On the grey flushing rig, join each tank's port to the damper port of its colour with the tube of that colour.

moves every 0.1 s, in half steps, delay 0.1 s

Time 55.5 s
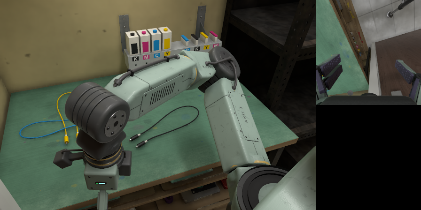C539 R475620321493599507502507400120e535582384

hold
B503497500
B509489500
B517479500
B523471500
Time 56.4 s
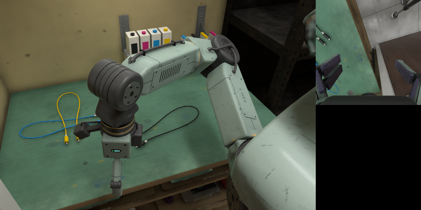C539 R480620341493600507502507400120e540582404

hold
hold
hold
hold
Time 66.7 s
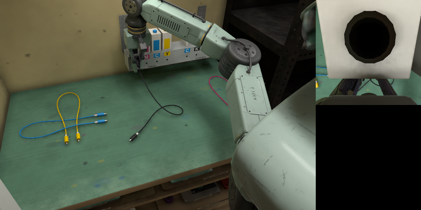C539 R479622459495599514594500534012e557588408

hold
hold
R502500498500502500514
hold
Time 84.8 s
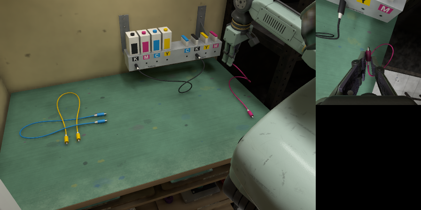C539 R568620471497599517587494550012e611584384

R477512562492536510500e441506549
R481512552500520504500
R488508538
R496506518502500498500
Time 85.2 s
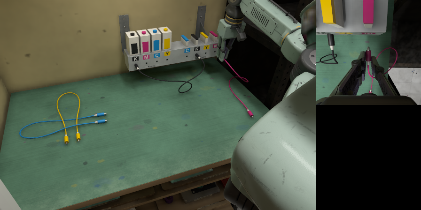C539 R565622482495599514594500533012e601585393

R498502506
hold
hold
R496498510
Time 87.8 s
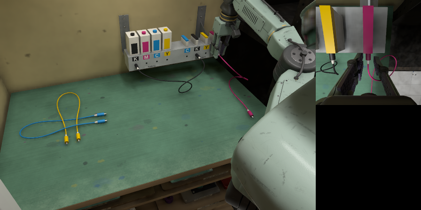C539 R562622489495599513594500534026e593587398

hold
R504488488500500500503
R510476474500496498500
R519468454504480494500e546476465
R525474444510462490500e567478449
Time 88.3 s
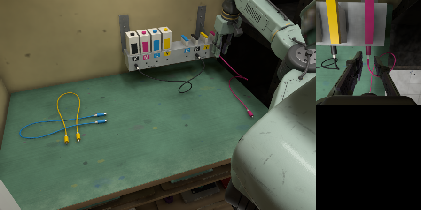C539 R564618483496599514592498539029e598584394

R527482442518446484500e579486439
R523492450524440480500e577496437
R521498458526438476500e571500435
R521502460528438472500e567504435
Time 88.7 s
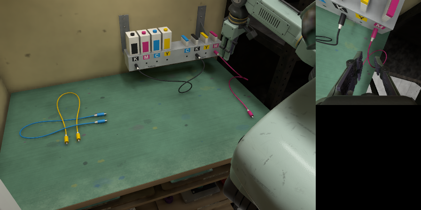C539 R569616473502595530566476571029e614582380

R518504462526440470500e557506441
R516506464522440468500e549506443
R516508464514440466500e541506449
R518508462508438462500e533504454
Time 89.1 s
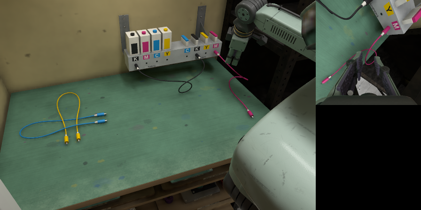C539 R572617465506588547522453585029e624583368

R518510462502438462500e527504460
R516512462496438462500e520502466
R516512464492438462500e516502470
R516512464490438462500e516502470
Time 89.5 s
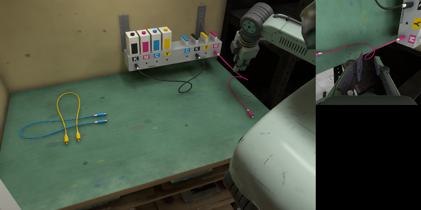C539 R576619457509586550469455584029e629584360

R518514462488438464500e514502472
R516514462484438466500e512502478
R516516462474438470500e506500488
R514516464466440476500e498500504
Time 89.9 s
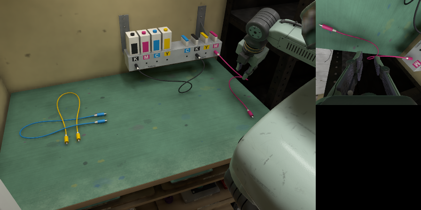C539 R579622449509590543426477564029e631584355

R516518464460440479500e494502514
R514518464458442485500e492506522
R514518464454444491500e488506530
R514522464450444495500e486510536
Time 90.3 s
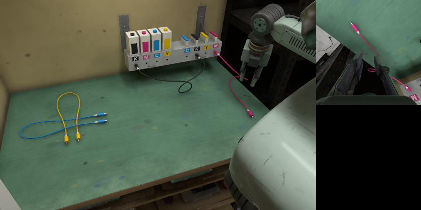C539 R583626440505599513403502525029e630585359

R514526464452444499500e486516538
R512532464456444503500e490520530
R514544466468454504500e496506510
R514554470480466504500e504504496
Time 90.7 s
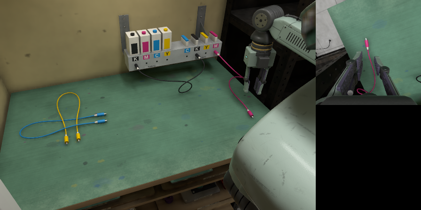C539 R585633433503599488400502491029e628588364

R508546480492482502500e508510492
R502536492e506514498
R500520500
R500508500500500500500
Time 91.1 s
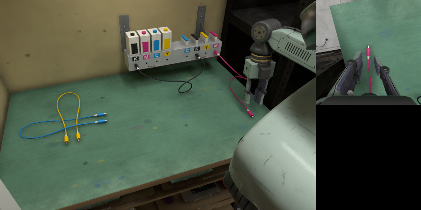C539 R586641431503599485402500483029e630590363

hold
R500500500
R500504502
R500524500
R500548500500500500496
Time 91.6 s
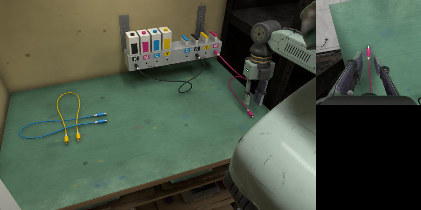C539 R586641431503599485402500482029e630592363

R500552500e506522500
R500544500500500500494e504516500
R500526500
R500514500500500500478
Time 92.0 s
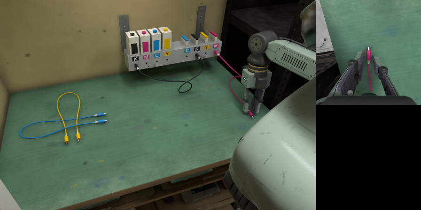C539 R586651431503599485402500482022e631596363

hold
hold
hold
hold
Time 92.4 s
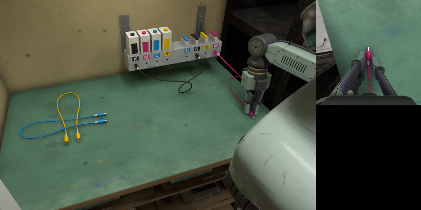C539 R586652431503599485402501483012e631596363

hold
hold
hold
R498486500
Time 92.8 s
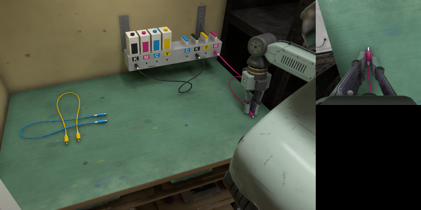C539 R586652431503599485402501483012e631596363

R496466500500502500500
R488438500508518498500e494462492
R474424502518534496500e494448482
R460426503530546496500e496444472
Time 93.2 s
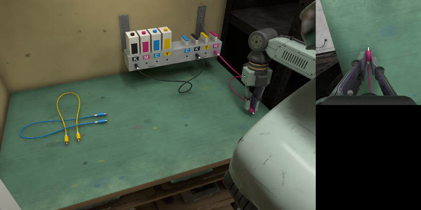C539 R584643431503599488400502491012e630589361

R450440503538552496500
R444454503542552503500
R442464505542552507500e508498482
R440472505540552513500e508510492
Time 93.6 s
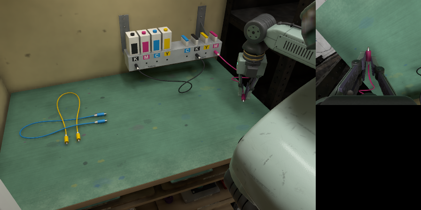C539 R572630432505598518405499532012e630582356

R438476505540554519500e504500492
R438478505536554524500e498492496
R436480503530556530500e498518518
R434484503520556534500e490520534
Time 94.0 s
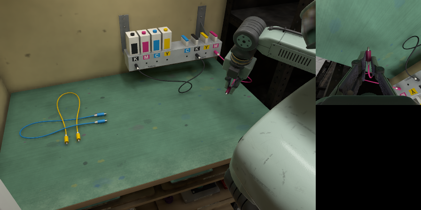C539 R561626433503592540423477559012e630583356

R432486503512558536500e484502536
R430486503504558538500e474484538
R430488503499558540500e472482538
R432492503497558540500e471504550
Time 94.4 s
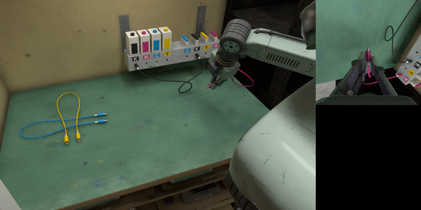C539 R544622434497588547468455583012e626582364

R432492503495558540500e469520558
R432492503491558540500e463512556
R432492505488558538500e457494547
R432492505484556534500e447482547
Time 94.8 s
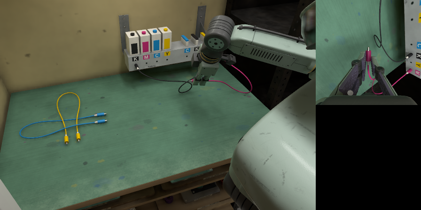C539 R530621435491589544518458589012e618583376

R432494507478556530500e441500559
R432494509472558524500e431510569
R428496513470558520500
R426498517470558516500
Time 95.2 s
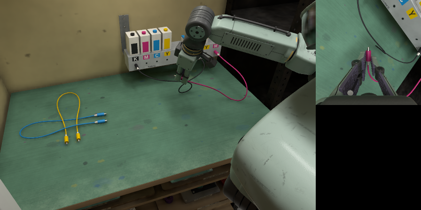C539 R518620437490594533555477581012e604583389

R426498523470560512500
R424500533474562508500
R425504543480558504500e400484537
R435510555488544504500e412492529
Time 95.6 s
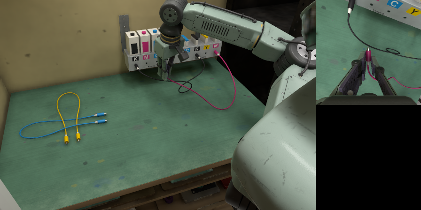C539 R502620443494598516586497552012e583580399

R449512563496530504500e428502523
R467512554500516502500
R484510538
R496506520
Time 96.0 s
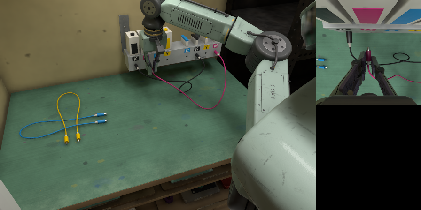C539 R492622455496599513594500534012e571581404

hold
hold
hold
R496498510
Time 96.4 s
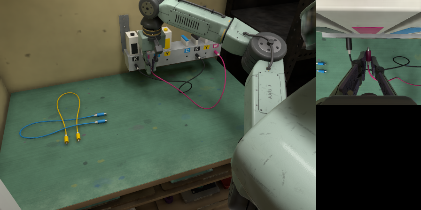C539 R492622456495599514594500534012e571581404

R492498520
R490500522
R492500518
R494500516
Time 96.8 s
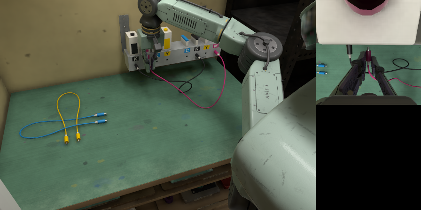C539 R490622460495599513594500535012e567582405

R494500514
R494500516
R494500518
R494500516
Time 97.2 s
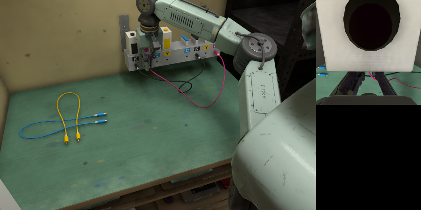C539 R490622462496599512594500535012e564583405

hold
R500500502
R502500496
hold
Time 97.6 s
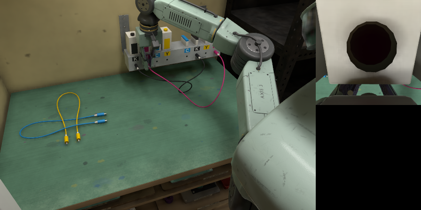C539 R489622463495599513594500535012e565583405

R502500496
hold
hold
R502500496498502500514
hold
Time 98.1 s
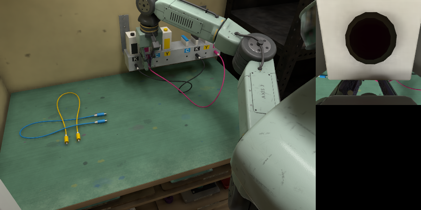C539 R489622463495599514594500535012e565583405

hold
hold
hold
hold
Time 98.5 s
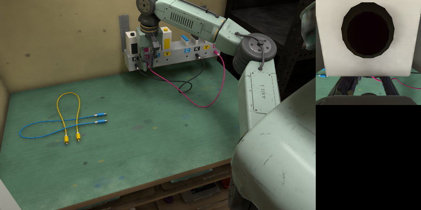C539 R489622462495599513594500534026e565583405

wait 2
R504488490500500500503e508486494
R504476474502496500500
R493468448508484502500
R477472430516472506500e540498491
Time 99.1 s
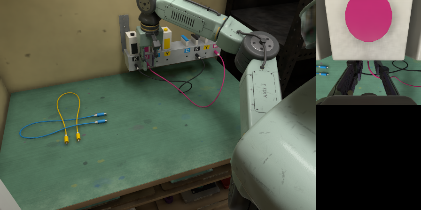C539 R490619459495599514593500536029e569580404

R463484428528460510500e550516495
R457498437538452512500e550524497
R453506445542448509500e540518497
R449512447540446505500e526514498
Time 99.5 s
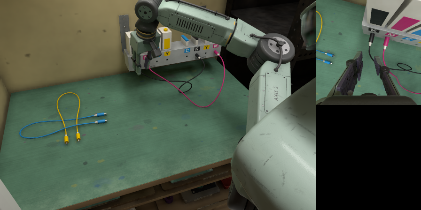C539 R482616445482593533579494561029e578583402

R445516445530442494500e502510504
R445520447518440486500e478504508
R441524445510438480500
R445526445502438476500
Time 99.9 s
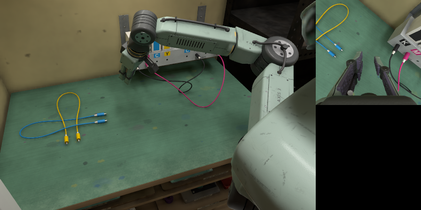C539 R470620434471587540546476586029e575584404

R449528449488442472500
R453530451474446470500
R455534453466448472500e412524517
R459540453464452476500e414528513
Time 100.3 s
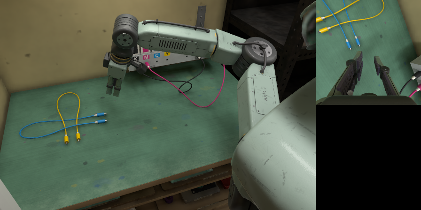C539 R459626423476595518503482598029e560588408

R463552460472460482500e430532509
R468560468486472492500
R480556480494486498500
R492538492498496500500
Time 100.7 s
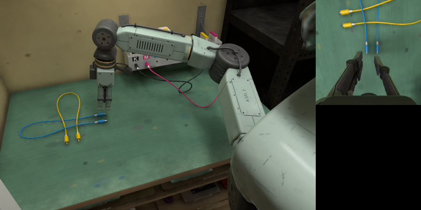C539 R452637416485599497476500597029e549595410

R500518500
hold
hold
R500500500
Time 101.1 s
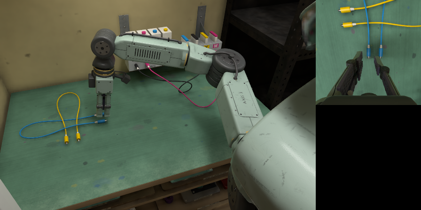C539 R451641415485599496475500597029e549597410

R500504500
R500526500
R498548500500500500496
R498552500e504520504
R500542502500500500494
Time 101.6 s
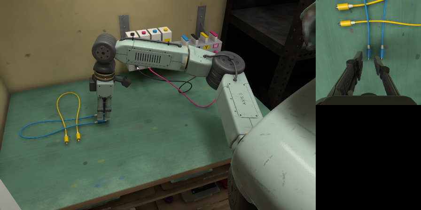C539 R451647415485599496475500597025e549600411

R500526500
R500514500500500500478
R500506500
hold
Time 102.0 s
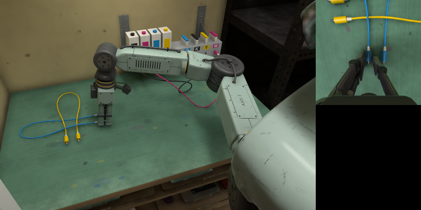C539 R451652415485599496475500597016e550602411

hold
hold
hold
hold
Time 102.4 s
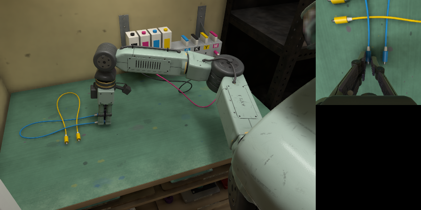C539 R451652415485599496475500597012e550602411

hold
R498488498
R496468490502498500500
R492438474500492500500
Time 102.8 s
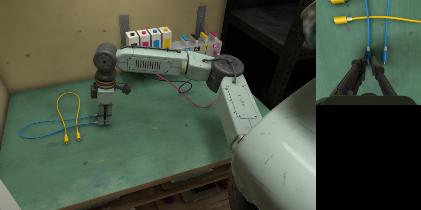C539 R451650415485599496475500597012e549601411

R491420456500488500500e484454490
R489424438500488500500
R489436422500486500500
R489462410500484500500
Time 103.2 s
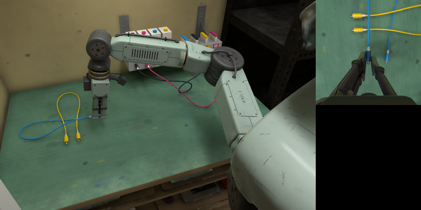C539 R449635404485599496468499595012e546592409

R491484400498484498500e476486494
R493506396498484498500e476492496
R497522404498484500500e480502498
R507550426498486500500
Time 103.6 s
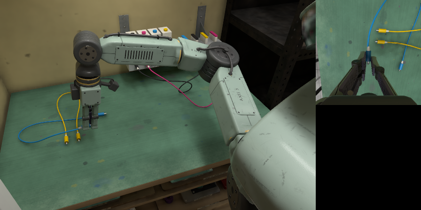C539 R447633384486599494457500590012e541590408

R515572452498488500500
R516576478498490500500
R514564496e514528508
R510544502500498500500e514518506
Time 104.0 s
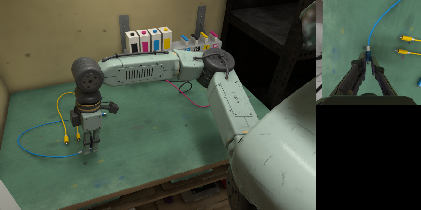C539 R449647375487599492450500586012e542598410

R508528502e510514504
R504514502e506508502
R502504502500500500516
R500502500
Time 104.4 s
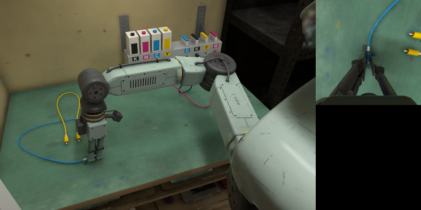C539 R450652375487599492449500586012e543599410

hold
hold
hold
hold
